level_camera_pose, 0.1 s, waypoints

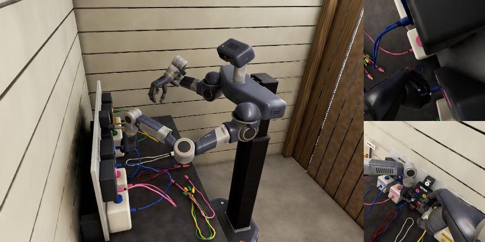R -118 608 1254, -11 96 -26, -87 -22 -45, 23, tips 15 27 124, 23 66 125, 7 66 125, -10 40 66, -21 40 59. L -297 816 1104, -47 64 61, -26 -76 59, 9, tips 15 -35 124, 24 -58 126, 6 -58 126, -10 -40 66, -22 -39 60. Base. Camera 1014, 1 51 86, 100 -2 0
R471652564489596474413478455023t500500500i500500500m500500500r500500500l500500500 L426704526453564561474424559009t500500500i500500500m500500500r500500500l500500500 B500500500

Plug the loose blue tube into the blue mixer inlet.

Rl501500499 L426704526454564562474424559002t500497501i500502500m500506500l501500500
